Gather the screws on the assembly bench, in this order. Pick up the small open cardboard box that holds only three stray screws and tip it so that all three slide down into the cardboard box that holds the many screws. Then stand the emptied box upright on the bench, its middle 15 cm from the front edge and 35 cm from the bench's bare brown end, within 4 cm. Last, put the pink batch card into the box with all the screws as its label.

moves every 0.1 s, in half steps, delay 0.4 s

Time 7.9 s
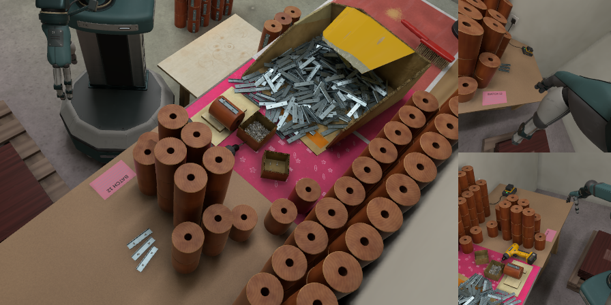C558 R422704426501600500504500400096t515488623i521606624m504606625e412632541

hold
Rt500499499i500502499
Rt500492497i500509496m500505498
Rt498485492i500518490m500514492
Rt499480487i500521486m500520486
Rt499483487i500518486m500514489
Rt501490490m500511490
Ri500505494
Rm500504497
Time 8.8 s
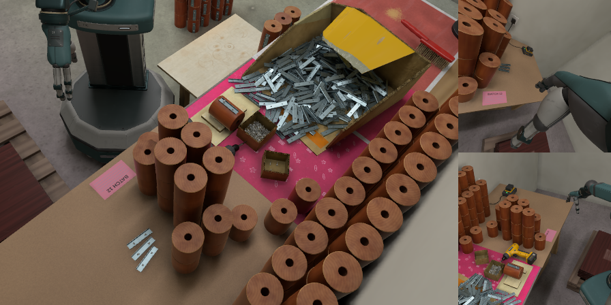C558 R422704426501600500504500400096t515481620i521612622m504612623e412632541

Rt500501501i500498501m500500501
R508498501498496500500t500508508i500488510m500489510
R524496501494492501500t500512510m500488510
R540496501488486502500t500511509i500488509m500488509
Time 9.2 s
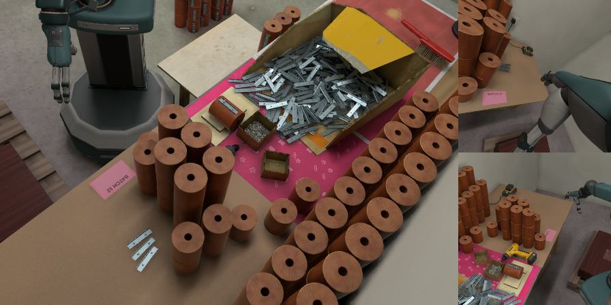C558 R422704426501600500504500400096t515464607i521629608m504629609e412632541

R554494499484482504500t500508505
R566490499480478503500t501502501m500498500
R577490500478476503500t501510504i500488504m500494501
R585492500476474503500t500498498i500499500m500499500
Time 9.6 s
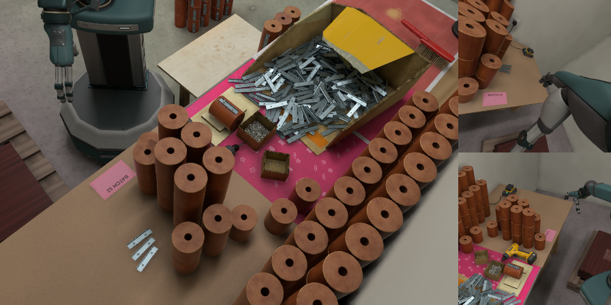C558 R424703426500600498507498400096t515470613i521621615m504622616e412632542

R587494500476474503500t500499500i500503499
R591494500476474503500t500505502i500499501m500499501
R595498501476472503500t500519506i500487504m500493502
R599504501476472503500t500499499i500502499m500501500
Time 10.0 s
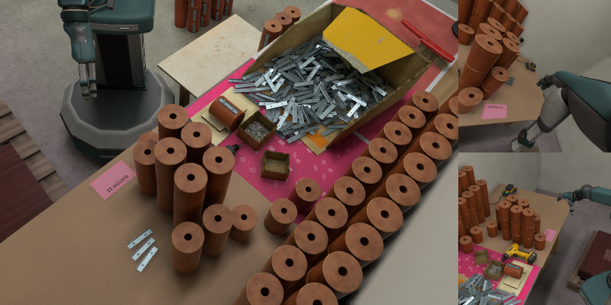C558 R437702426499599485522485404096t516479618i521612620m504615620e412632545

R603508500478472503500
R607514497480472503500
R609518497480474503500
R609526499480474505500
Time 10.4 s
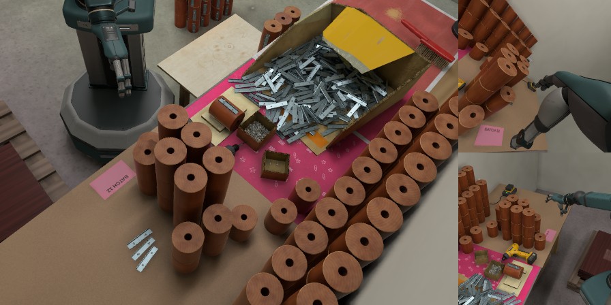C558 R455700425501595468541470414096t515486621i521607622m504612621e413632545

R609530499482474504500
R607534497485476506500
R605538498487478506500
R603542498489478508500
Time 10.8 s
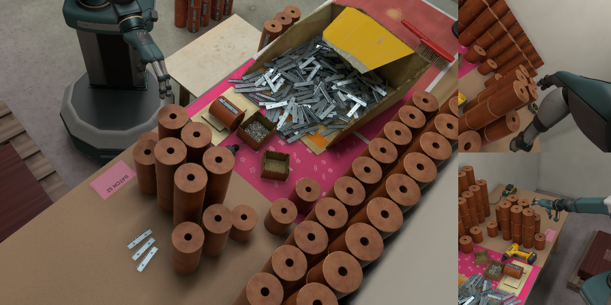C558 R476703423505589454558460429096t515479618i521614619m504615620e418633539

R601546498491480507500
R598550497493482509500
R598554497493482509500
R596558497495482511500
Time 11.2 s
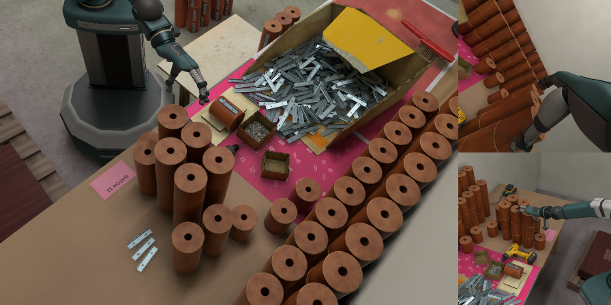C558 R498709422510583446571456445096t516479618i521615619m504615620e427636529

R593560497498484512500
R588562496498484512500
R588566496498484512500
R589570498500484514500
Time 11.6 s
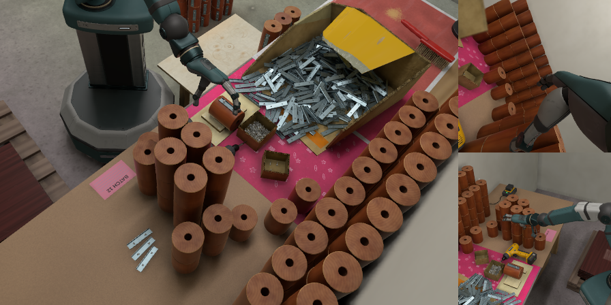C558 R519719421512581442581458459096t516479618i521615619m504615620e438643519

R584570497500486514500
R582570497502486514500
R582570497502486516500
R580568497500486514500
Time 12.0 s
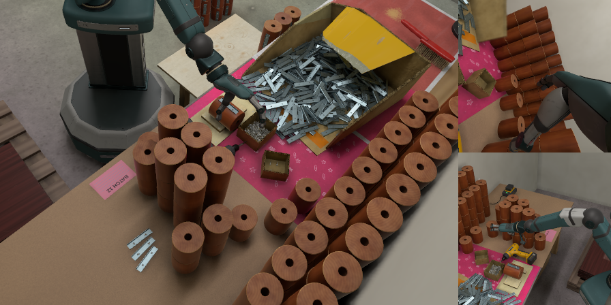C558 R538733420511581442589466469096t516479618i521615619m504615620e451654511

R570562496500488512500
R558552498501490510500
R546540500501492508500
R528524500
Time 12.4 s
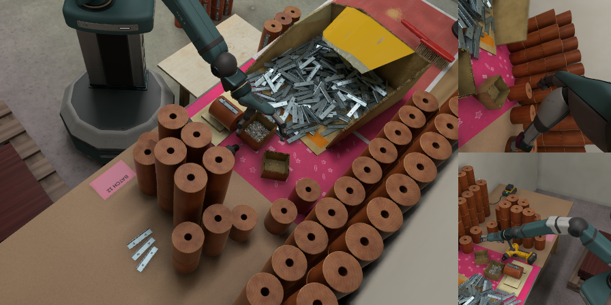C558 R555747419507583444595477479096t516479618i521615619m504615620e464670504

R512510500500498502500
hold
hold
R502502500
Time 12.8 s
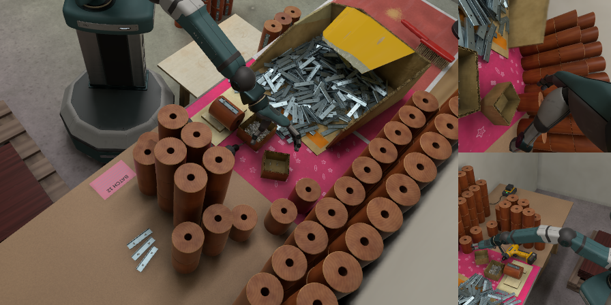C558 R568758418504584445598486486096t516479618i521615619m504615620e472687501

R505514493
R510532486
R514552482498500500500
R514564484
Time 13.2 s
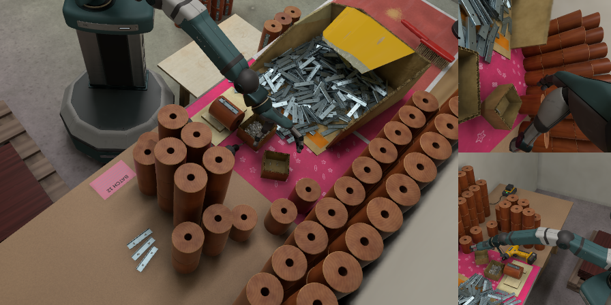C558 R569760418504584446598487487096t516479618i521615619m504615620e473690501

R509566489
R503560495
R502548500
R500534500
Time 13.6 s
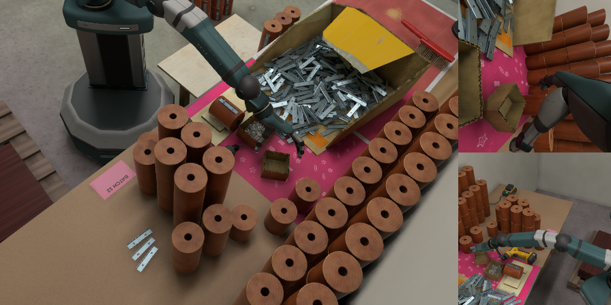C558 R571766416504584445598487487096t516479618i521615619m504615620e475698499

R500518500
hold
hold
hold
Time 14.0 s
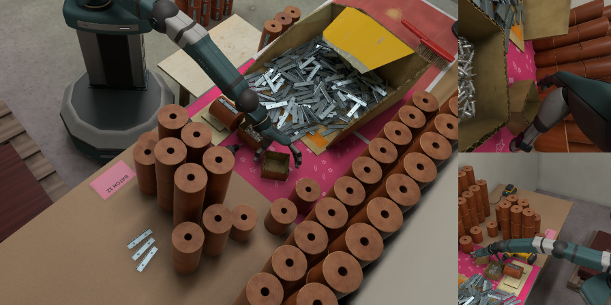C558 R572779414504583445598487487096t516479618i521615619m504615620e476711498

Rt500504503i500495503m500495503
hold
Ri500495503m500495503
Rt500506503i500495503m500495503
Rt500506503i500495503m500495502
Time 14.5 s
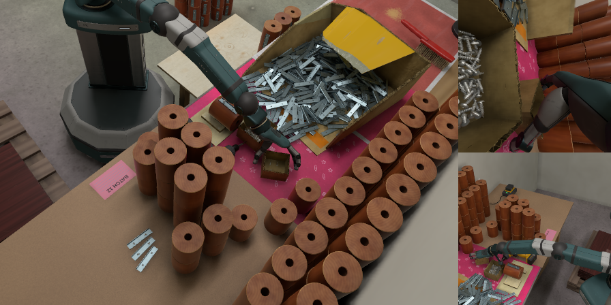C558 R572781414504583445598486487096t515479618i521615619m504615620e477713498

Rt500507502i500494502m500495501
Rt500506502i500495502m500495500
Rt500499500i500501500m500494501
Rt500497499i500503499m500494500
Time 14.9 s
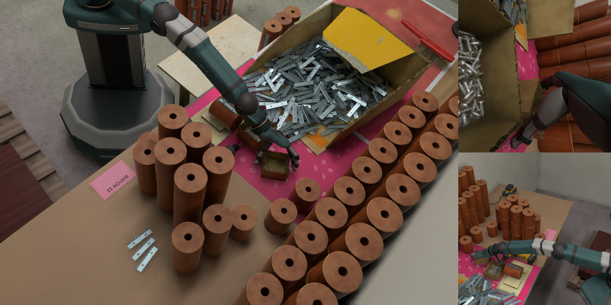C558 R572781414504583445598486487096t515484622i521608623m504608625e477713498

Rm500495500
Rm500496500
Rm500495500
Rm500495500
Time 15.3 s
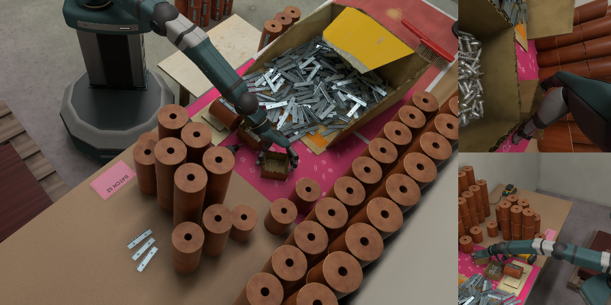C558 R572781414504583445598486487096t515487623i521607624m504601625e477712498

Rm500495500
Rt500510503i500496501m500499500
Rt500515505i500493503m500498500
Rt500520505i500490503m500496500
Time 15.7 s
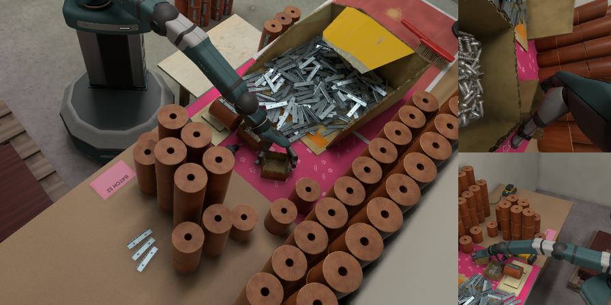C558 R572781414504583445598486487096t515484621i521607624m504596625e477712498

Rt500517505m500495500
Rm500493500
Rt501512503m500492500
hold
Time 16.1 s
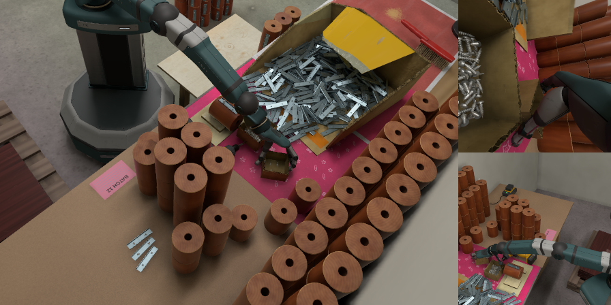C558 R572781414504583445598486487096t515488623i521606624m504596625e477712498

hold
hold
hold
hold
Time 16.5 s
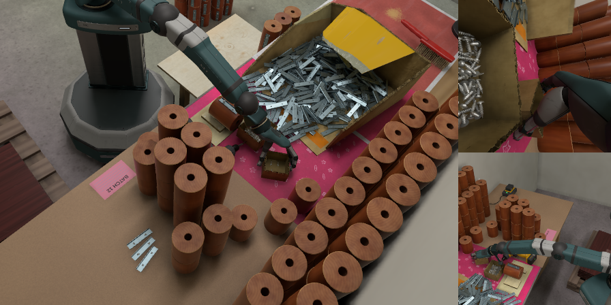C558 R573781414504583445598486487091t515494625i521604625m504595625e477712498

R498486500
R496470503
R497452505
R497446506
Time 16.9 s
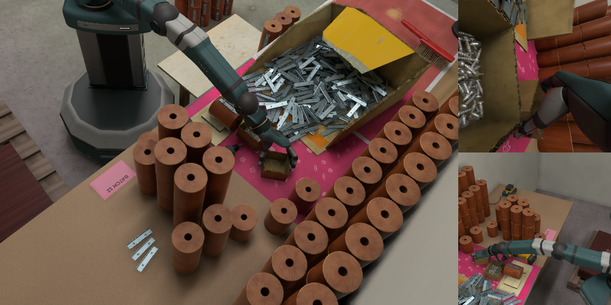C558 R573781414504583445598486487088t516495625i521603625m504594625e477712498

R499450504500500500500t499509502i500492502m500491500
R499460504
R498478502
hold
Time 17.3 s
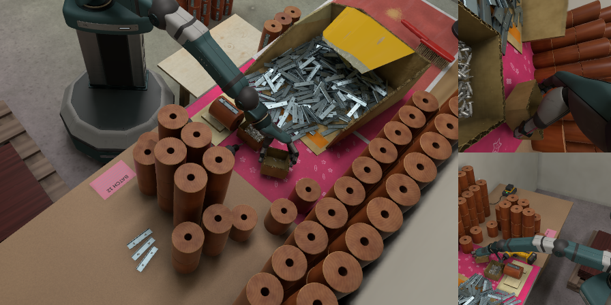C558 R572774415504583445598486487086t516495625i521601626m504593625e476706498

hold
hold
R501496504506504497500
R501494510509508493500
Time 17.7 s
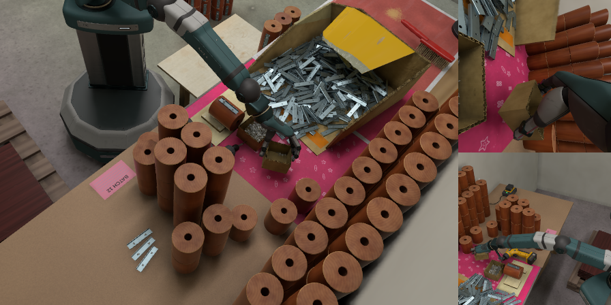C558 R572767416505583445598486487087t515494625i521600626m504592626e475699499

R500488518515512490500
R501486522518516487500
R501484522522518487500
R501484524526520484500
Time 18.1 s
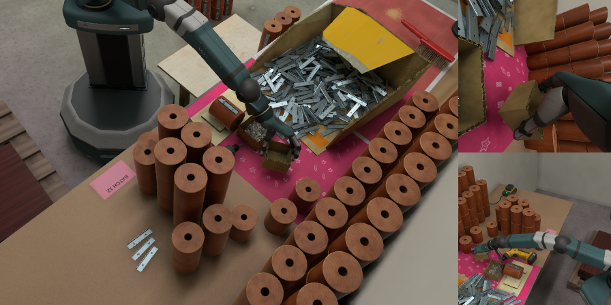C558 R572767416505585447598485485087t515494625i521600626m504592626e475699499

R501480524526522484500
R501480524526522484500
R501480524524522485500
R501480524524522485500
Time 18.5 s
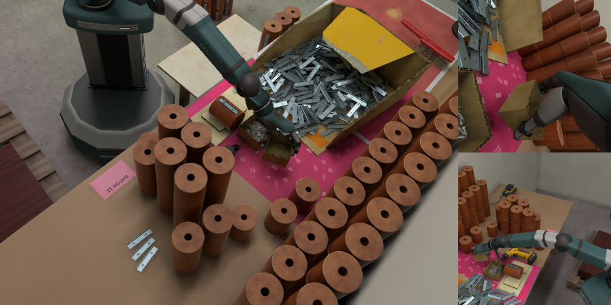C558 R572765421507591459593479471087t515494625i521600626m504592626e475694500

R501478522526522484500
R501480520526522486500
R503480520524522487500
R501480520524522485500
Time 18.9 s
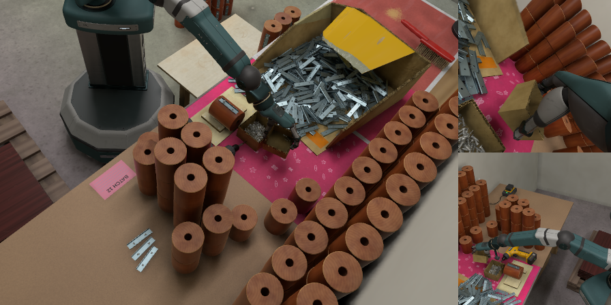C558 R573761427514596475584476452087t515494625i521600626m504592626e474688502

R500478518524522485500
R500478516524522487500
R500480516524524487500
R498482514524524485500
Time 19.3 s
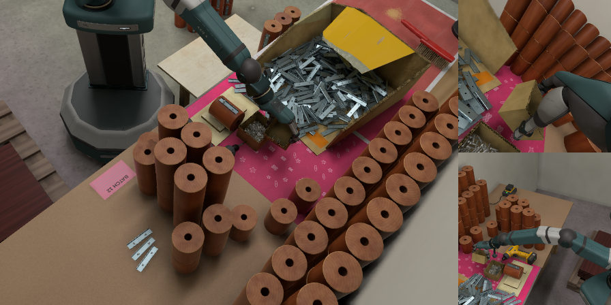C558 R574756432521597490572478435087t515494625i521600626m504592626e473684504

R498484512524524485500
R498484512524524485500
R497490510522524485500
R497490508522524485500
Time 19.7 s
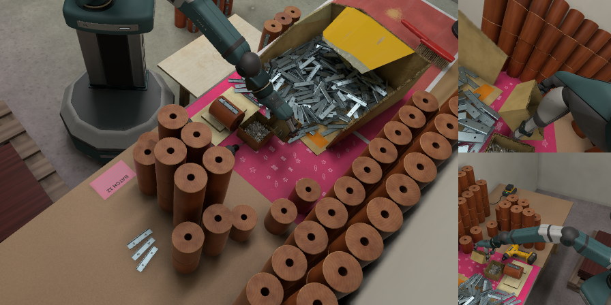C558 R574752436531595503558484420087t515494625i521600626m504592626e472679506

R497494508522524485500
R497494508522524483500
R495496507522524483500
R493498507522524485500i500494502m501493500
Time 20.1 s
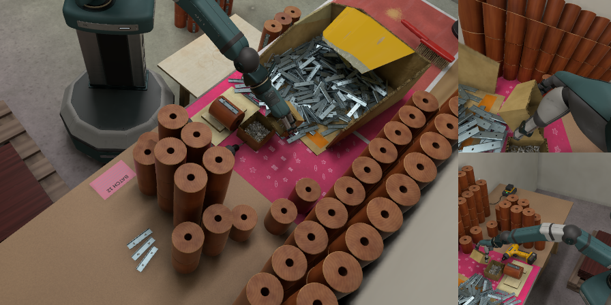C558 R574749439544589512541493409087t515494625i521600626m504592626e471676507

R493498505522524485500
R493496505522524483500
R493496505520524483500
R491500505522524485500
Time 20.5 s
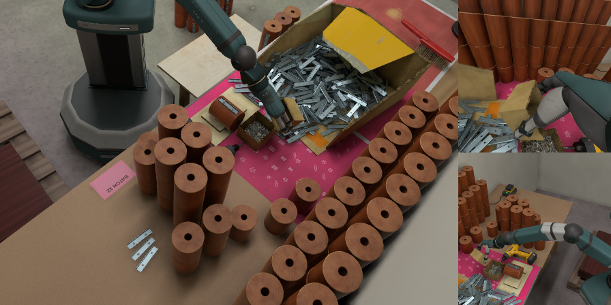C558 R574748441557581517523504403087t515494625i521600626m504592626e469673508

R491500505522524485500
R491498505522524483500
R489500506522524483500
R488502504522524485500
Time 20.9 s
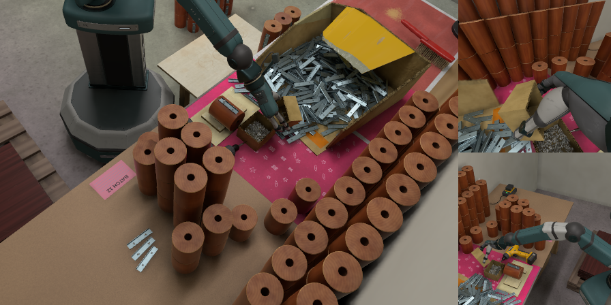C558 R573747442569570518507518402088t515493625i521600626m505592626e468670509

R488500504522524485500
R486502504522524483500
R485502506522524483500
R485504506522524485500
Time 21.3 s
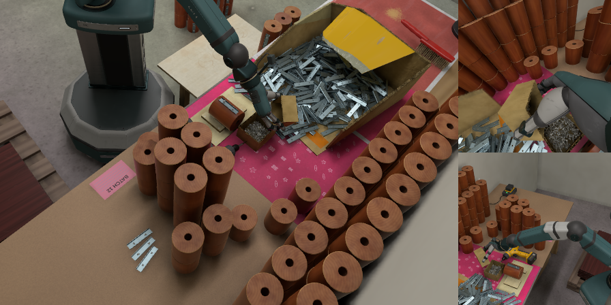C558 R571747443580558515492534406088t515493625i521600626m505592626e467668510

R485504506522524483500
R485506506520524481500
R483506506515522478500t501511502i499493502
R481506507510520472500
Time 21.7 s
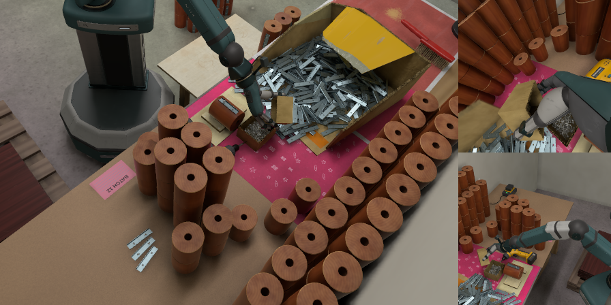C558 R569747444589546508481550416088t515493625i521600626m505592626e466666511

R481508507504516469500
R480512505498512468500
R482514504495510466500
R482512504495510464500
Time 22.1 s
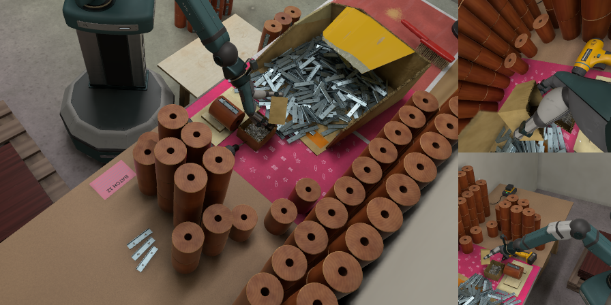C558 R565747444595531497477564427087t515494625i521600626m505592626e464663512

R482512504495508466500
R484512504494506471500
R488510504495504476500
R492510503498502482500
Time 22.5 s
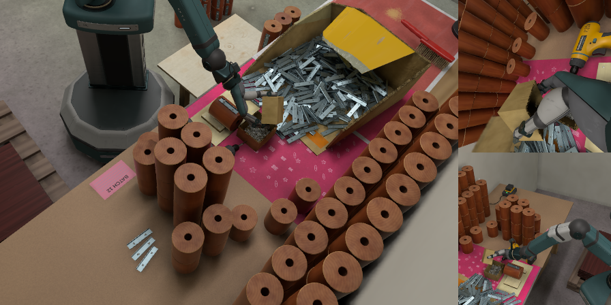C558 R562749445599507488486568428086t515494625i521600626m505592626e465664512

R496504501498502488500
hold
hold
hold
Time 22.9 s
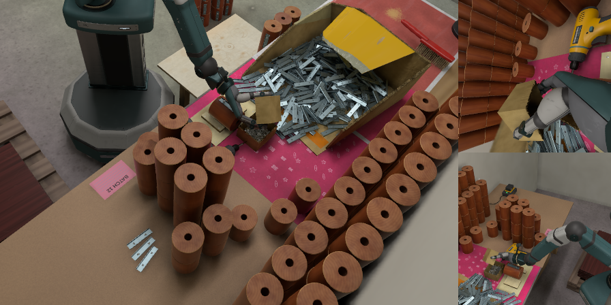C558 R559750446598487484497567426086t515494625i521600626m505592626e467668510

hold
R498490500497498505500
R498478498493498509500
R495464497490496516500
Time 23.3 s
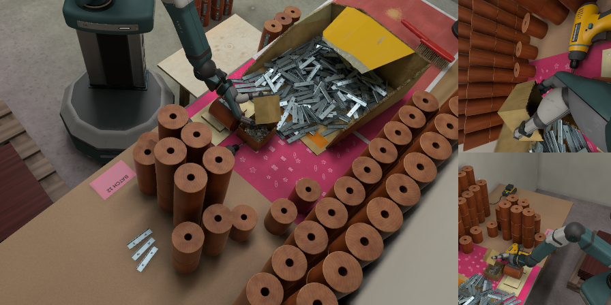C558 R558750446597484484499567425086t515494625i521600626m505592626e468670509

R495456495487494520500
R495446495483492523500
R495440495479492527500
R487440496478490527500
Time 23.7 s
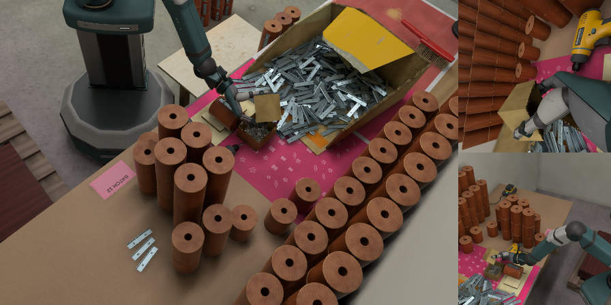C558 R558748446598488485497564423086t515494625i521600626m505592626e467668510

R476448499478490527500
R458462502475492526500
R442476506475492526500
R430484508473494524500
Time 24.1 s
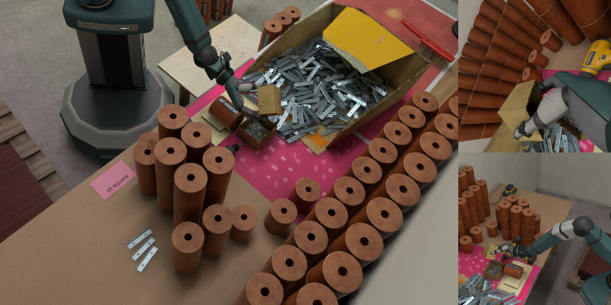C558 R557736445600504491490552415086t515494625i521600626m505592626e461660513

R425488510473494524500
R423490511473494524500
R425490512473494526500i500495501m499494499
R425492514475494526500
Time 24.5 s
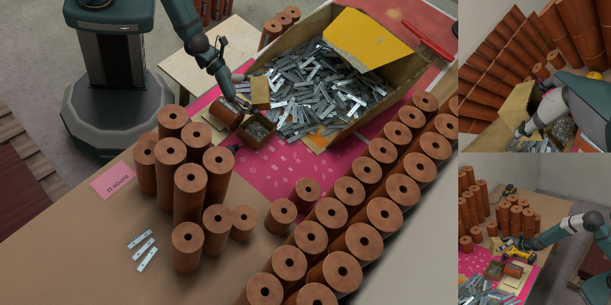C558 R547730446597522495487533407086t515494625i521600626m505592626e452651517

R425490514475494526500
R425490514475494526500
R425490514476494528500
R427490514476494528500
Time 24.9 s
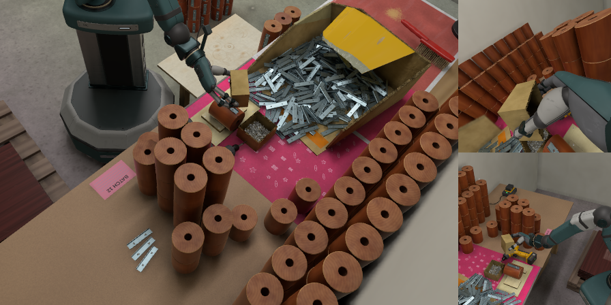C558 R530729448592538493488511401086t515495625i521599626m504592626e443644521

R427490512476496528500t499510502m501493500
R426490508478496527500
R428490504478496527500
R429490498478498529500
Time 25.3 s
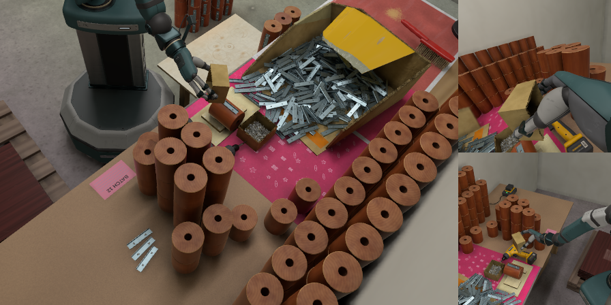C558 R514727451583554488492491401086t516495625i521599626m503592626e433638528

R430490491478498529500
R429490483478500529500
R428492478478502529500
R431492469478502529500
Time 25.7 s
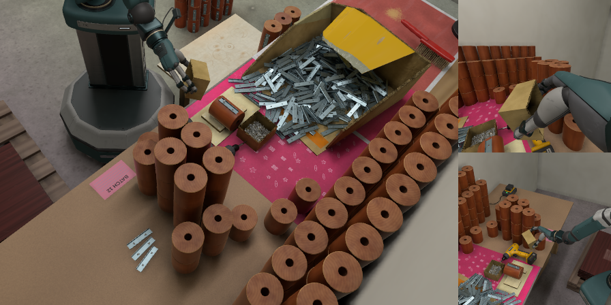C558 R498725452572567480498473404086t515495625i521599626m504593626e424634535

R433492465480502531500
R432494459480504531500
R433494453480504531500
R433494451480504533500
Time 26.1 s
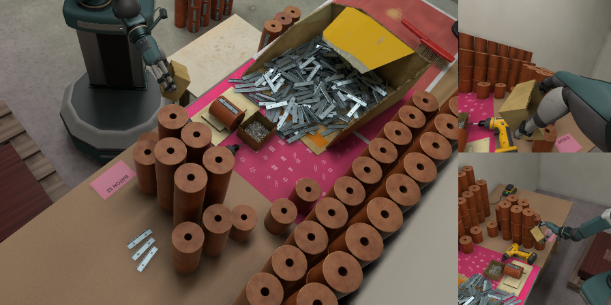C558 R482724448556576468506457410086t515495625i521599626m504593626e418633541

R435494450482504533500
R435494450484504532500
R436498448484504532500
R437504440487504534500
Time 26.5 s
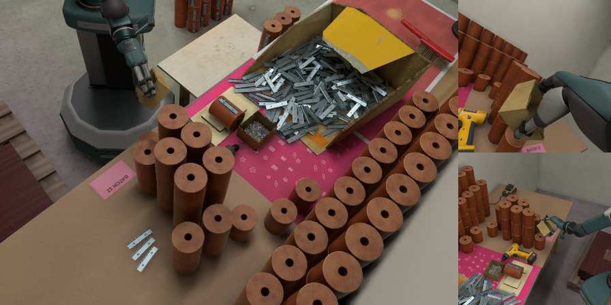C558 R468723439537581455515447417086t515495625i521599626m504593626e416632541

R438510430489504536500
R444518417493502535500
R453526408496502533500
R462534402502502528500
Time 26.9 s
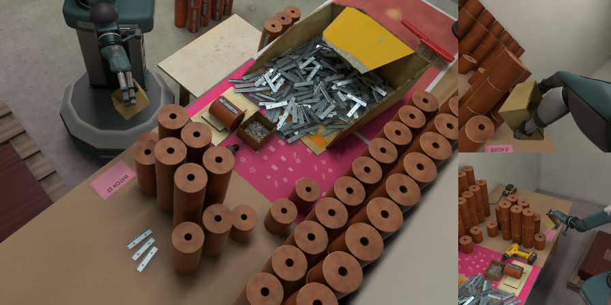C558 R454722428516582445527442423086t515495625i521599626m504593626e416633538

R468538401503500524500
R476540400505500522500
R482542401508498517500
R488544401510498515500
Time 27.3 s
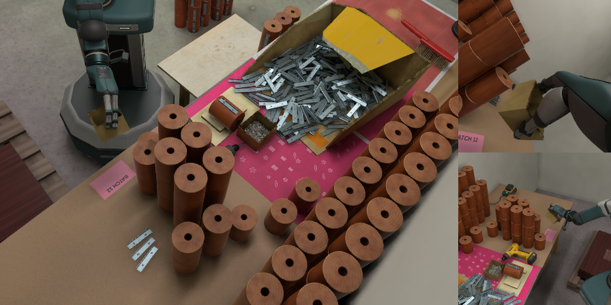C558 R443727409495581441540448424086t515495625i521599626m504593626e417636525

R490546400510498515500
R491548402510498515500
R493552404510496513500
R496566414510498511500
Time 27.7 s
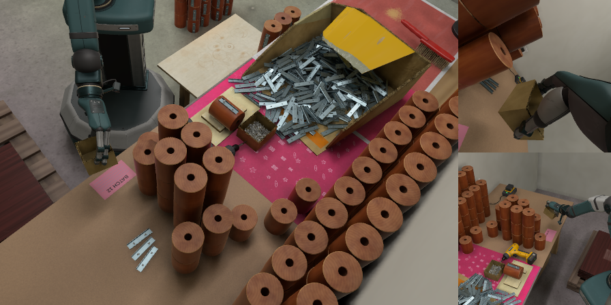C558 R438736388483582446547459422086t515495625i521599626m504593626e419645507

R498580428511498507500
R503592445511498505500
R505598461508498503500
R507592475506500501500
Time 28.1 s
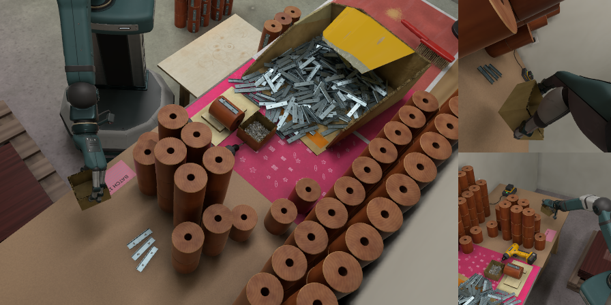C558 R435747368475584452553471420086t515495625i521599626m504593626e420659490

R506580483506500499500
R505562491
R503546495
R504530497
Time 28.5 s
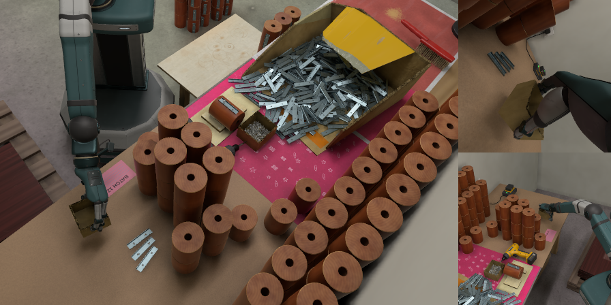C558 R435766357472587459555479419086t515495625i521599626m504593626e421678477

R502522500
hold
hold
R500502500
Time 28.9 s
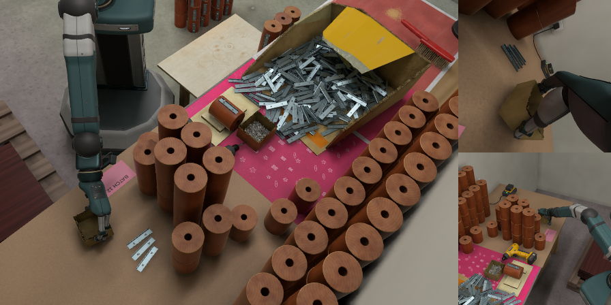C558 R435778356472588461554481418086t515495625i521599626m504593626e422689472

hold
Rt500507501i500497501m500494500
Rt500502500i500499500m500498500
Rt500499500i500501500m500501500
Rt500497499i500502499m500504500
Rt500496499i500504499m500505500
Rt500487494i500513493m500518496
